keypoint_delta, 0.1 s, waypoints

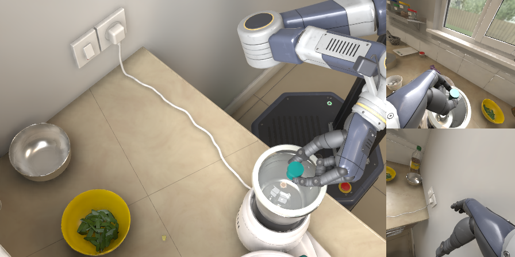R 41 648 833, 0 100 0, -100 0 -3, 96, tips 15 -12 123, 21 106 124, 4 106 125, -13 107 122, -28 104 102. L 194 774 350, -79 61 -7, -8 1 100, 7, tips 17 -31 124, 16 -61 124, 7 -46 62, -10 -43 55, -22 -42 50. Camera 1072, 2 87 49, 100 -2 0

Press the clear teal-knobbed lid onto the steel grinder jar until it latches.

R500500500500500500500499500 L500508500500500493499500506t502485495i502514496m500501501r501501501l500500500
